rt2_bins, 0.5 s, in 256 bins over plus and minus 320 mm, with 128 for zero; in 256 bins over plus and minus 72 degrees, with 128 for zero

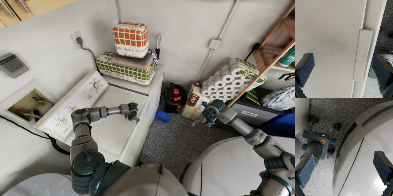R 481 -197 1132, 0 0 -100, 32 -95 0, 96. L 438 312 938, 1 14 -99, -1 -99 -14, 96. Base. Head 20 52. Camera 58 27 1843, 57 21 -79, 34 -94 0

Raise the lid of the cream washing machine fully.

0 128 128 128 128 128 128 0 128 130 118 124 128 128 0 128 128 128 128 128
